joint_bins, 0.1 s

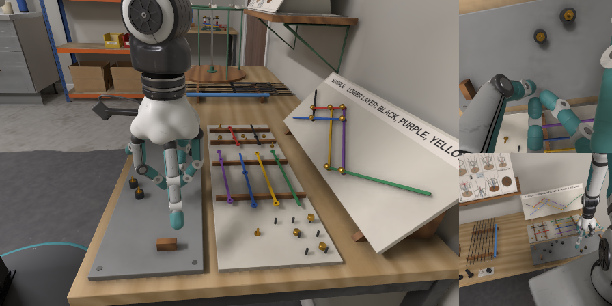R joints 27 49 114 0 17 -43, 456 -205 50, -1 0 -100, 97 26 0, 9, tips 0 -12 146, 111 -36 131, 8 10 146, -8 10 146, -110 -36 132. Torso joints 734. Camera 425 -589 320, 29 82 -49, 95 -31 4

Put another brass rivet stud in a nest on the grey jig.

131 135 110 128 139 125 19 128 128 128 128 128 128 128 128 128 128 128 128 128 128 128 128
